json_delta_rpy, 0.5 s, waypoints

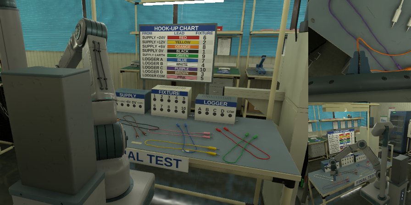R 402 391 88, 0 0 -100, 69 -73 0, 2. Base. Camera -499 -311 466, 93 26 -28, 27 -96 0

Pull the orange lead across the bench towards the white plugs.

{"arm": {"position": {"x": -30.2, "y": 32.0, "z": -45.5}, "rotation": {"roll": 0.2, "pitch": 0.0, "yaw": 0.0}, "grip": 0.00}, "base": {"forward": -0.1, "left": 0.0, "turn_left": 0.0}}
